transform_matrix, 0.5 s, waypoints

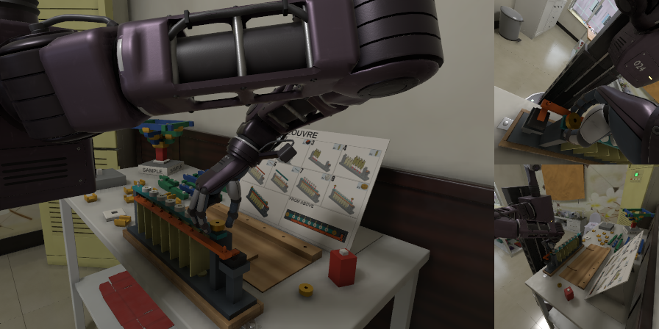R 279 -145 927, 0 1 -100, -96 29 0, 29, tips 12 19 104, 20 59 105, 5 61 105, -8 33 49, -18 33 44. Base. Camera -4 -521 1143, 66 71 -23, 74 -67 2
matrix: -0.287 -0.958 0.001 0.279 -0.958 0.287 0.007 -0.145 -0.007 0.001 -1.000 0.927; gripper: 0.029; thumb: 0.012 0.019 0.104; index: 0.020 0.059 0.105; middle: 0.005 0.061 0.105; ring: -0.008 0.033 0.049; little: -0.018 0.033 0.044
base: 0.000 0.000 0.000

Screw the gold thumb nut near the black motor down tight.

matrix: 0.807 -0.591 0.003 0.280 -0.591 -0.807 0.005 -0.144 0.000 -0.006 -1.000 0.928; gripper: 0.030; thumb: 0.013 0.018 0.104; ring: -0.008 0.034 0.054; little: -0.017 0.033 0.047
